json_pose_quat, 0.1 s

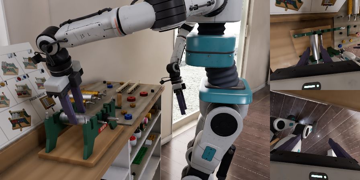R 165 -278 615, -30 14 -94, 4 -99 -16, 128. L 428 473 866, -1 -34 -94, -2 -94 34, 44. Base. Camera 31 1124 1175, 28 -91 -30, -96 -29 -2
{"right": {"position": [0.165, -0.278, 0.615], "rotation": [0.078, -0.985, -0.034, 0.150], "gripper": 0.128}, "left": {"position": [0.428, 0.473, 0.866], "rotation": [0.172, 0.985, -0.012, -0.001], "gripper": 0.044}, "base": [0.000, 0.000, 0.000]}

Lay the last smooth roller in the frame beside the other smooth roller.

{"right": {"position": [0.165, -0.278, 0.616]}, "left": {"position": [0.440, 0.469, 0.900], "rotation": [0.158, 0.987, -0.007, -0.001], "gripper": 0.058}}
